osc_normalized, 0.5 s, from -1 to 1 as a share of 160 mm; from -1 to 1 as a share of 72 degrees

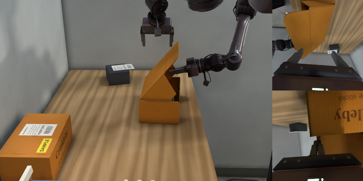R 421 -180 916, 97 -2 -25, 2 100 1, 2. L 483 -39 1098, 0 -50 -87, 100 1 0, 100. Base. Camera 411 1287 1501, 11 -90 -42, -99 -12 -2

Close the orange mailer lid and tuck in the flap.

[0.000, 0.000, 0.000, 0.000, 0.000, 0.000, 0.97, 0.003, -0.008, 0.000, 0.000, 0.000, 0.000, -0.81, 0.000, 0.000, 0.000]
